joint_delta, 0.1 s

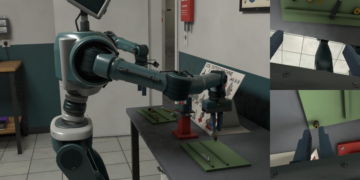R joints 73 35 -81 80 -103 86 -48, 532 -196 915, 0 0 -100, -100 -5 0, 15. L joints 103 70 -109 136 -91 82 -115, 314 252 990, -1 0 -100, -1 -100 0, 110. Torso joints 443. Base. Camera -25 -1442 1379, 17 96 -22, 98 -18 -3

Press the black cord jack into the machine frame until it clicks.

R498499498498497496499500
